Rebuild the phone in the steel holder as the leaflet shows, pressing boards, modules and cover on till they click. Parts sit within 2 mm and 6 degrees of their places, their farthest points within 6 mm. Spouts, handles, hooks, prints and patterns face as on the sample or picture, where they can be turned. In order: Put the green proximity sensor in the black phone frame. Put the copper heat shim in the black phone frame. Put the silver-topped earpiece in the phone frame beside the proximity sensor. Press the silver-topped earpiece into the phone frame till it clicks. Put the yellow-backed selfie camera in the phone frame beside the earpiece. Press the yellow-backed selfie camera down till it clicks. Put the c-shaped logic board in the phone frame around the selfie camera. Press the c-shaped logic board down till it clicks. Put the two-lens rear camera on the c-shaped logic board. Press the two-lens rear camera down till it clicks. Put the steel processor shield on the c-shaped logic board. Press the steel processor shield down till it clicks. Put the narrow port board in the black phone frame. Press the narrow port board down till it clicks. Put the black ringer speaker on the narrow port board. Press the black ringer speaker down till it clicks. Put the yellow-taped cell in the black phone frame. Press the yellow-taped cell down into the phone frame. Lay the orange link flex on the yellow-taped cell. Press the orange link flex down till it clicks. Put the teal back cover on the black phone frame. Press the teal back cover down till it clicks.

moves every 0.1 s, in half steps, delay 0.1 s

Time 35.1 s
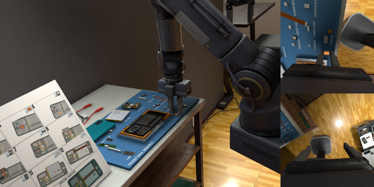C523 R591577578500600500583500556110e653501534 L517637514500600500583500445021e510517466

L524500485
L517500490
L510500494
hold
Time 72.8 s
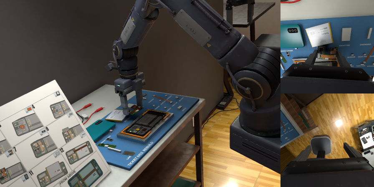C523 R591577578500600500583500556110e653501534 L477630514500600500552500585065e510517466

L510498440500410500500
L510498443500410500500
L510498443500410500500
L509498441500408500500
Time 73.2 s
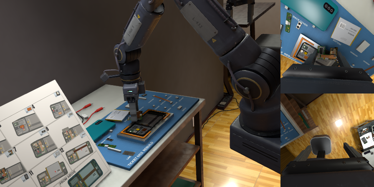C523 R591577578500600500583500556110e653501534 L479630502500600500490500599065e515513463

L509498441500408500500
L508498444500412500500
L510500447500418500500
L507502458500438500500
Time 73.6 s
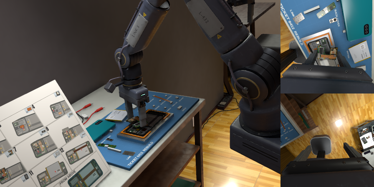C523 R591577578500600500583500556110e653501534 L480630491500600500432500573065e519509460

L505504474500462500500
L502504487498482501500
hold
L502498499500498500500
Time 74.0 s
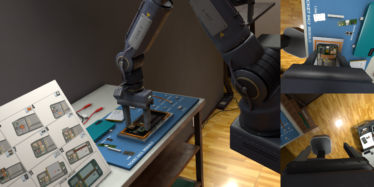C523 R591577578500600500583500556110e653501534 L481631486500600500416500554065e519509460

L502498499
hold
hold
hold
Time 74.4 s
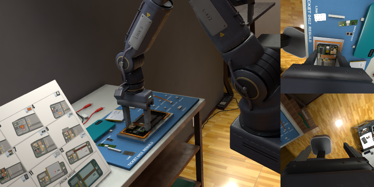C523 R591577578500600500583500556110e653501534 L481631486500600500415500553065e519509460

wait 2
L502502499
L502504499
L502504499502502499500
L502502499
hold
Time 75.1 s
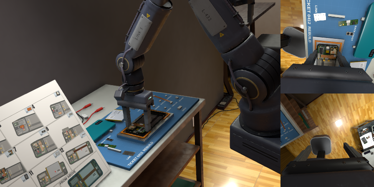C523 R591577578500600500583500556110e653501534 L481632486500600500416500554065e519509460

L502500499
hold
hold
L502498499500500500503
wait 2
L502496499
L502492499
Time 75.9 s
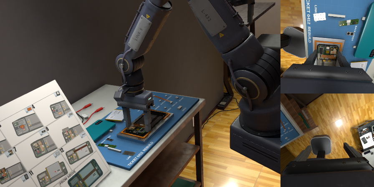C523 R591577578500600500583500556110e653501534 L481632486501600500416500554068e519509460

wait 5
L502498499500500500462
hold
hold
hold
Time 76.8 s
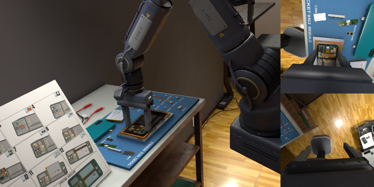C523 R591577578500600500583500556110e653501534 L481631486501600500416500554068e519509460

hold
hold
hold
hold
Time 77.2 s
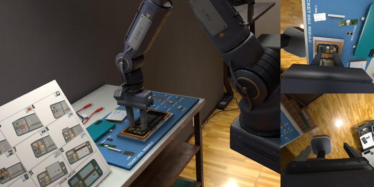C523 R591577578500600500583500556110e653501534 L481631486501600500416500554030e519509460

L502504499
L502510499499500503500
L502518499
L502526499
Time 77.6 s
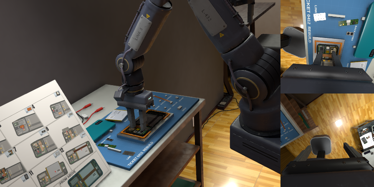C523 R591577578500600500583500556110e653501534 L481632486500600500416500554030e519509461

L502532499
hold
hold
L502506499
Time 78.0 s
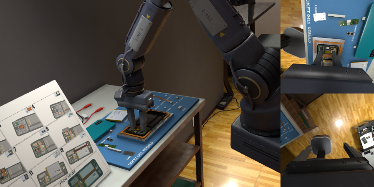C523 R591577578500600500583500556110e653501535 L481633486500600500416501554030e518510461

L502486499
L502482499
L501484497
hold
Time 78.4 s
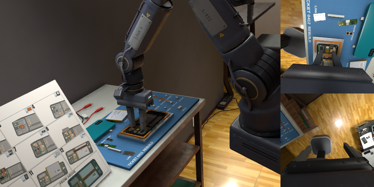C523 R591577579500600500583500556110e653501534 L481631486500600500416500554030e520509460

hold
L489498497
L475498494
L448498487500502500500
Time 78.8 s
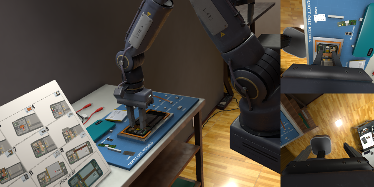C523 R591577578500600500583500556110e653501534 L480630486500600500416500554030e519509460

L427500484
L416502481500504500500
L419502482500504500500
L439506483
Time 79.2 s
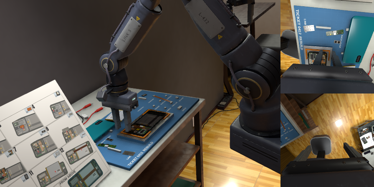C523 R591577578500600500583500556110e653501534 L464630482500600500417500556030e512515460

L464510491500502500500
L484506496
hold
L502498499
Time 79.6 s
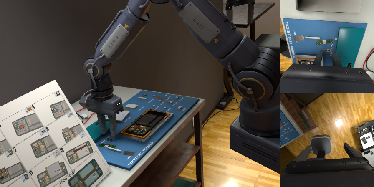C523 R591577578500600500583500556110e653501534 L457632481500600500418500557030e508517461

hold
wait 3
L502506499
L500514500500498500500e490510499
L500520500
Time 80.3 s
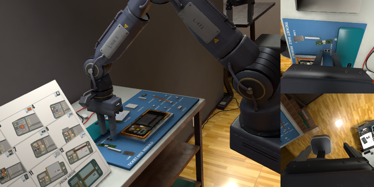C523 R591577578500600500583500556110e653501534 L457633481500600500418500557030e508518461

L502520499
L502516499
L502510499
L502504499
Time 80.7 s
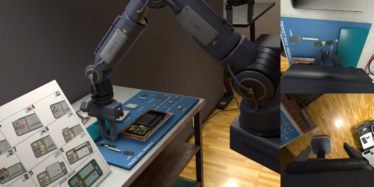C523 R591577578500600500583500556110e653501534 L457637481500600500417500556030e506520462

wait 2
L502498499500500500497
hold
L502498499500500500496
hold
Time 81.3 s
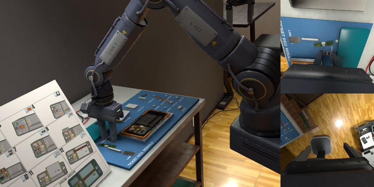C523 R591577578500600500583500556110e653501534 L457637481500600500417500556026e506520462

L502498499500500500497
hold
L502500499501500502497
hold
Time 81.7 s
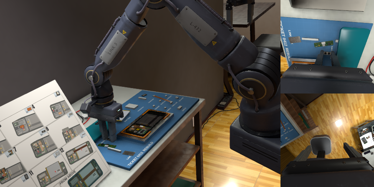C523 R591577578500600500583500556110e653501534 L457637481500600500417500556023e506520462

L502498499500500500500
hold
hold
hold
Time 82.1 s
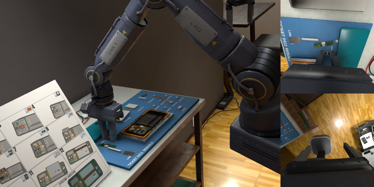C523 R591577578500600500583500556110e653501534 L457637481500600500417500556023e506520462

L504488500500502500500
L507478500500508500500
L518466499500526500500
L529462498500546500500
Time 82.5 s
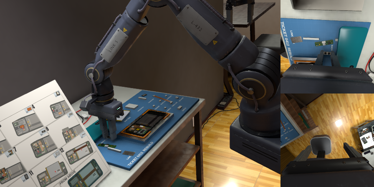C523 R591577578500600500583500556110e653501534 L458634481500600500422500563023e508518460

L542470500500566500500
L550486502500578500500
L555496502500586500500
L556498499500586500500
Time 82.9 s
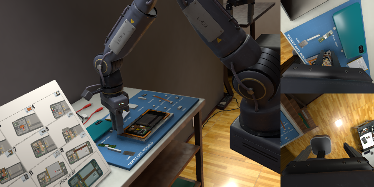C523 R591577578500600500583500556110e653501534 L468630481500600500465500594023e513513454

L556498499500588500500
L556498499500586500500
L554500500500584500500
L548500501500574500500
